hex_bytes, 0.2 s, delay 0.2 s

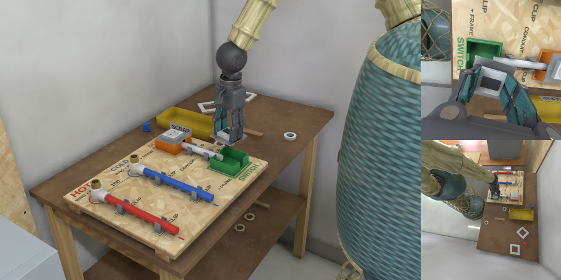R 36 600 1090, -4 100 1, -72 -4 69, 49. Base. Camera 739, -2 50 87, 100 3 0

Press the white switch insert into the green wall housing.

8427C58877FA80879AA64800800800
